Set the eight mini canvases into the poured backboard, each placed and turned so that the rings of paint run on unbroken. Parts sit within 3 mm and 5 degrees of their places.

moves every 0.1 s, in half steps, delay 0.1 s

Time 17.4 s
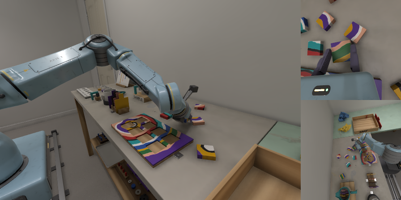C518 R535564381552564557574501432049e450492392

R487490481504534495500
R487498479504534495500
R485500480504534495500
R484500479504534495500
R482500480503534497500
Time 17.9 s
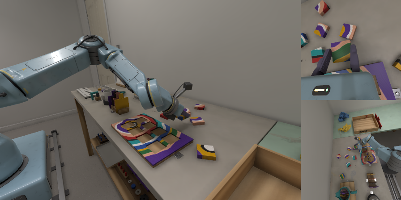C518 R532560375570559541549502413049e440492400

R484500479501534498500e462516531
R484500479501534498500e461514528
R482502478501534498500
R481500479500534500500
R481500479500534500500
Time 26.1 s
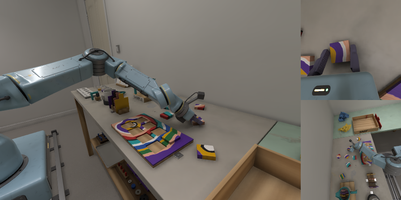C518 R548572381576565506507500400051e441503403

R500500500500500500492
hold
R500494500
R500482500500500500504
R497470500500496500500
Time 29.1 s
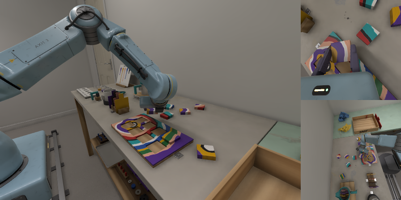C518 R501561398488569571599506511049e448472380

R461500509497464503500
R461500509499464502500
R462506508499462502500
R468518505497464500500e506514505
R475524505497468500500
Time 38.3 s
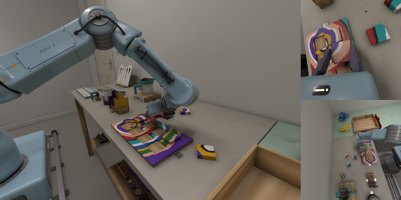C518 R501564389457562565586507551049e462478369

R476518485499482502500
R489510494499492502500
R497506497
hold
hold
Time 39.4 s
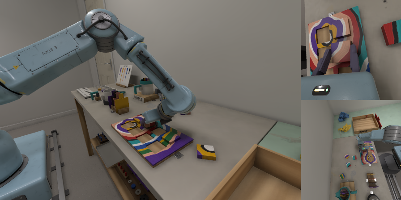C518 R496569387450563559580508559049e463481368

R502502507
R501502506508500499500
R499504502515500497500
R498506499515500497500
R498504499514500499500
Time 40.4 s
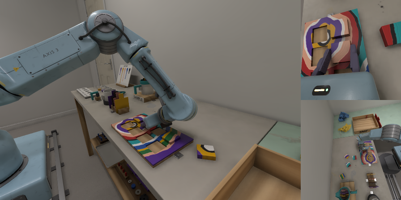C518 R496571387450556567580500560049e467482364

R500498500
R497486500498500499500
R502472510498504499500
R509464523498512499500
R517466542498522499500
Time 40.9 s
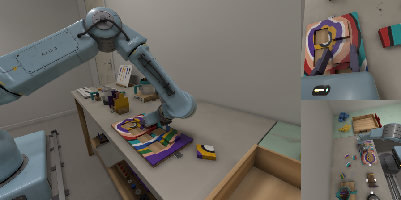C518 R496568388451556567581500559053e465480364

R525470564498528499500e465490546
R532480584498532499500
R538492596498534499500
R539498600498534499500
R541500601498534499500
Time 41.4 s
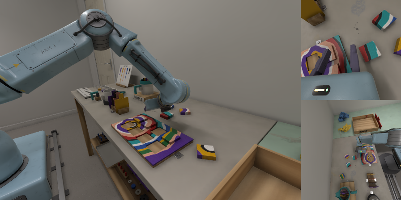C518 R503561407471558576593500536053e456479377

R541502601497536500500
R541502601497536500500e461538563
R542502600498534499500e460542561
R541502601498534499500e463544555
R541500598498534499500e467544546
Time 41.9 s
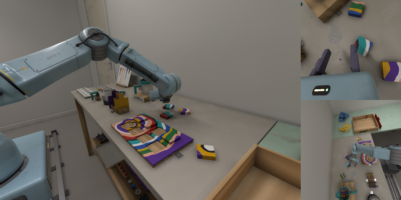C518 R514561435496560580600500505053e446488394

R541500598498534499500e473546540
R539500591497536500500e476544535
R535500580497536500500e479540529
R527502561500532500500e482534522
R521506541500526500500
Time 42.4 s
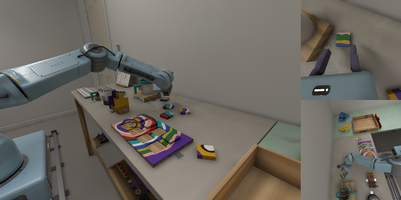C518 R524561463523562575596500471053e438502405

R512508523498516499500
R506506508
R503506503500502500500
hold
hold
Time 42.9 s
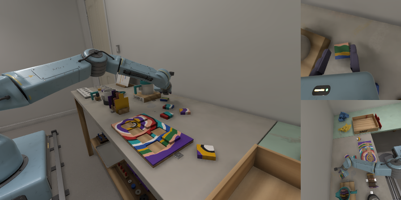C518 R526563467531562572592500461053e437504406

hold
R497514503500500500512
R495528509500502500500
R494536511
R495534509501502498500
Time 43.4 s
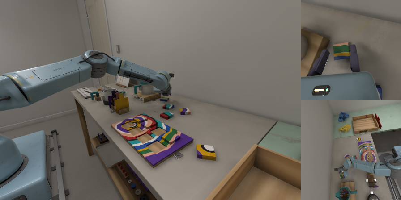C518 R526567469531562572592500460065e437507407

R496528507
R496522505
R499510502
R500506500
hold
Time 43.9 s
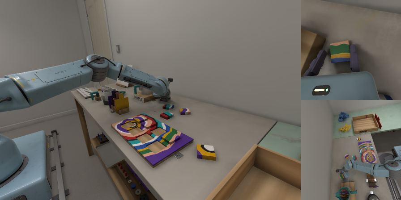C518 R525573470532561572591499460065e437510407

hold
hold
R501500498500500500480
hold
R500500500
hold
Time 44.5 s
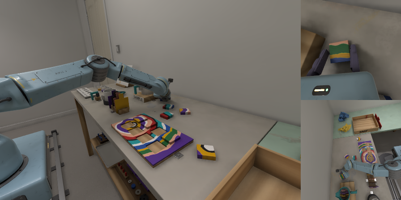C518 R525573470532561572591499460053e437511407

hold
R500500500500500500492
hold
hold
R500494500500500500504
R500482500
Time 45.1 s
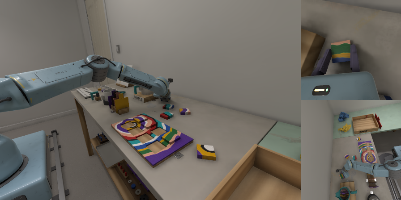C518 R525573470532561572591499460049e437510407

R498468493500506500500e484482507
R495458481499514502500
R491456464499524502500
R489462441500534503500
R485476428500538503500
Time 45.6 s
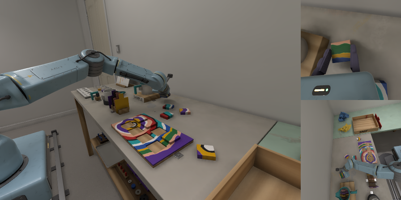C518 R524564465539562568587500450049e431503409

R482492418497538503500
R482502412497538503500e447476514
R482504412500538503500
R480502411500540503500
R480502411499540502500
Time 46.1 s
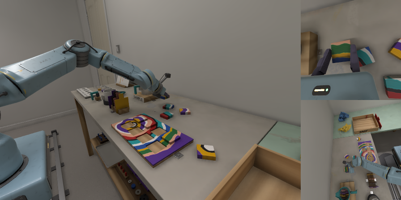C518 R520561443559563551564502423049e417493412

R480502411499540502500
R480502411500540503500
R479502410500538503500
R477504411500538503500e476492504
R479504413500538503500
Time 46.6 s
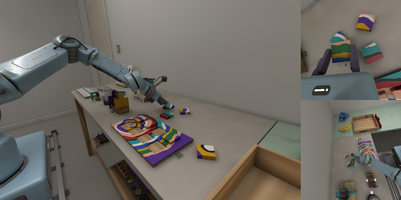C518 R515561418572564526532503405049e408488413

R479502413500538503500
R477502411500540503500
R474500412502540501500
R476502413502538501500
R477502411500538503500
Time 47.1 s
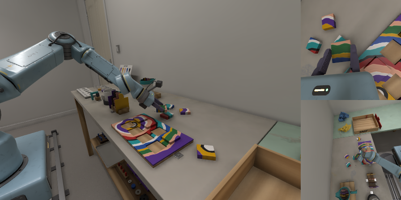C518 R508561391576565497492505401049e404483411

R477502411500538503500
R476500413502538501500
R473500413502538501500
R474500412502538501500
R475500414502538501500
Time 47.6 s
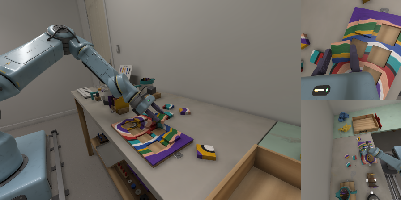C518 R502561367569567472457507410049e409477407

R475500414502540501500
R475508417502540501500
R478520430502538501500
R482524446501534498500
R488520461501528498500
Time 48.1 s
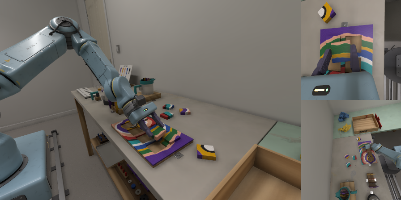C518 R497563347555568452430508429049e417474403

R492514478500518500500e524496486
R498508490
R500504497500502500500
hold
hold
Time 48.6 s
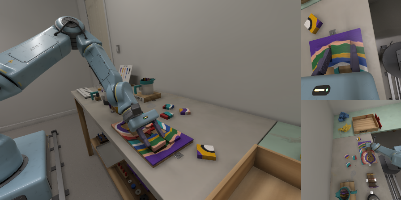C518 R495567341548568444420508441049e422474401

hold
R503500503
R505502504500498500500
R503504503
R502506501
R502508501
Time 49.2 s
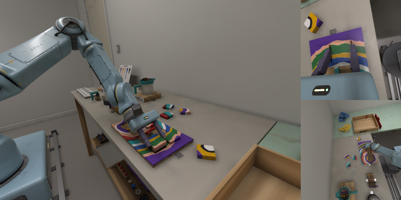C518 R496567341549568445420508440049e422476401

R500510500
R498506496
R498502493
R498502496493500502500
R500504500485500503500
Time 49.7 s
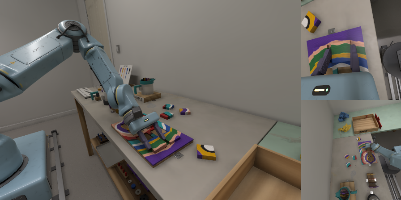C518 R496569340549568445420508440049e423478403

R500506500483500502500
R500504500486500501500
R500504500
hold
R500502500
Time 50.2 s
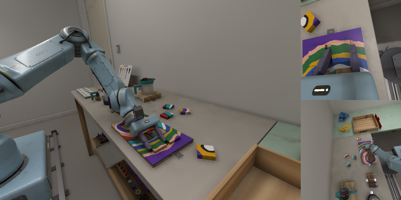C518 R496570341548561437420500439049e422482405

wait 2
R500502500500500500510
R500502500500500500504
R500496500
R500484500502500501500
R502472504502496501500
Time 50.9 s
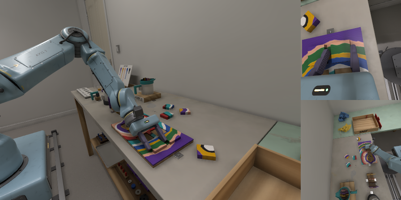C518 R496569341548561437421500439053e422480404

R507466514500486500500
R514466530500476500500
R518472544500470500500
R524480553500464500500
R527492561500462500500
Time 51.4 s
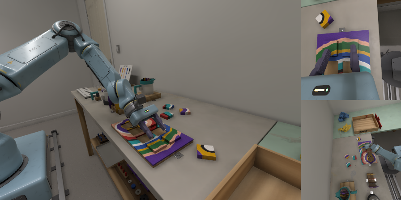C518 R499561348559562448434500425053e413478407

R527498564502464501500
R529500565502464501500
R527500564500464500500
R526502566500462500500
R526500566500462500500
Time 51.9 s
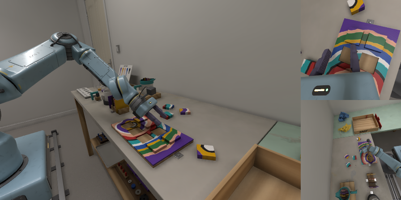C518 R506560366573563471464499407053e405489414

R528500567503464500500
R525500567503464500500
R526498566500462500500
R526500566500462500500
R526500566500464500500
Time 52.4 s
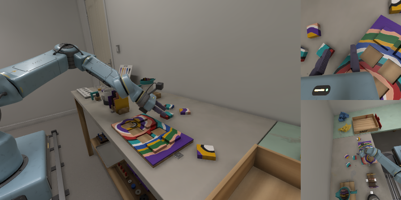C518 R512560385578563499499499400053e405497416

R523500566500464500500
R523498566502464501500
R523498566502462501500
R523500566500462500500
R522500567500462500500e528510494
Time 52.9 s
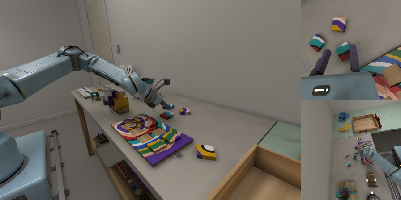C518 R518560402574564523530500405053e409498416

R523500566500464500500
R522498565500464500500
R522498565502464501500
R519498562502462501500
R515498554500462500500
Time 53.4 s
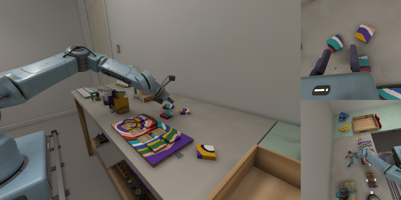C518 R524561422559564549564500423053e421499412

R511502540500466500500e536510488
R508508528500474500500e532512490
R504512517500484500500
R502508507500492500500
hold
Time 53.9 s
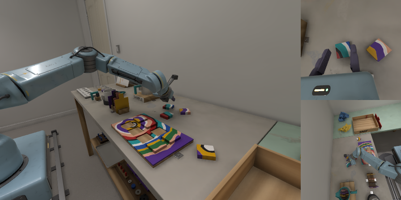C518 R526562430546565561580500440053e427500410

R500502500
hold
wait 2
R500514503500500500512
R502528507
R504534508503498500500
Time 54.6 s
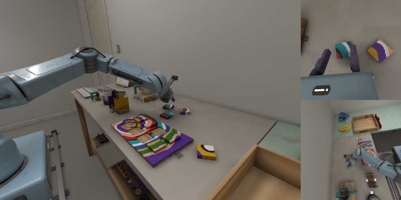C518 R526564431545565561581500441056e428501410

R502532507
R501528506
R499520504
R500512500e500514503
Re497510503
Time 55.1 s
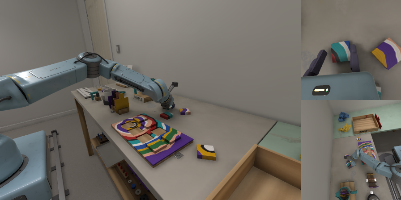C518 R526572433545564563581500442065e430508411

hold
R500500500
hold
hold
R500500500500500500480
hold
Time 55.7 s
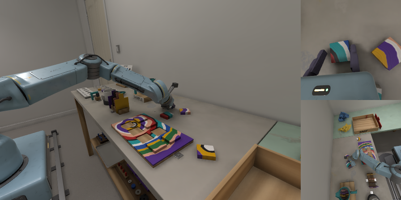C518 R527572432544564563581500442065e430508411

hold
hold
R500500500500500500492
hold
R500498500
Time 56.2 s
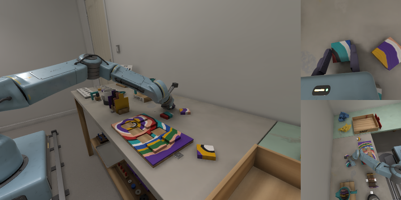C518 R527573433544564563581500442049e430508411

R500488500500500500504
R500476497
R494462485499502502500
R490456468500506503500
R484458448499510504500e485458496
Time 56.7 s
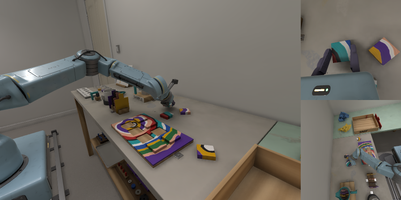C518 R526565429545564562580501440049e428501410

R477468427499510504500e487460494
R473482413499510504500e496462489
R471496406501510506500e503466487
R469502402501512506500e507470485
R469502399499512504500e512472482
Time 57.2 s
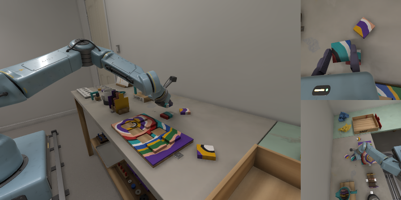C518 R519560405549567557574504432049e427491407

R469502399499512504500e518472478
R471502401501510506500e525476476
R469502402501510506500e529474472
R471504403501512506500e531474469
R473514413499512504500e534486471
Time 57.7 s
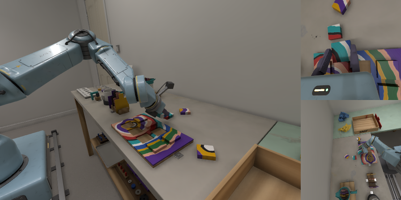C518 R512560381551568552567507426049e432485402

R479524428499510504500e535500477
R485524449501508506500e530510486
R491518467500506503500e520508491
R496510483499504502500
R498506493
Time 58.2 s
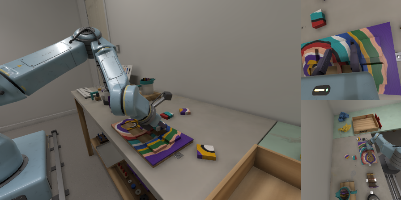C518 R507565365553570548560509421049e440485396

hold
hold
hold
R500510500503500500500
R500518500
R500518500
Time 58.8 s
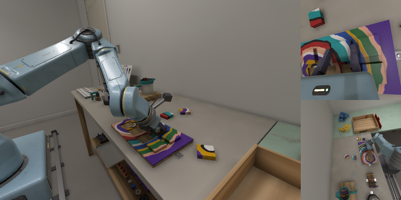C518 R507567365553570548560509420049e442487396

R500510500
R504506498
R507502498500500497500
R504502501499500492500
R500504500499502486500
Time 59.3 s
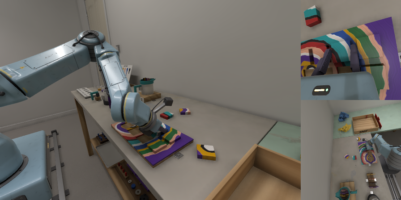C518 R508569365554569548560509421049e443489396

R498506499497502485500
R500504500496500486500
R500504500
R498504499500500497500
hold
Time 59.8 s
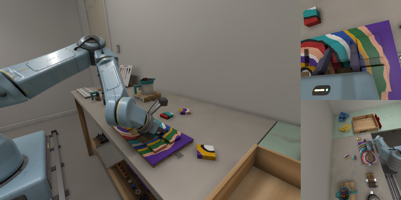C518 R508570365561564547560501420049e442492399

hold
R500504500499500502510
R500504500499500502504
R501500498
R501488498
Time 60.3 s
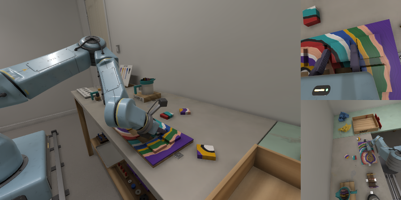C518 R507571365561563547560501420055e442492399

R503476500
R506470515
R509468533499498502500e466478513
R517470555497496503500e457488524
R525476573497496503500
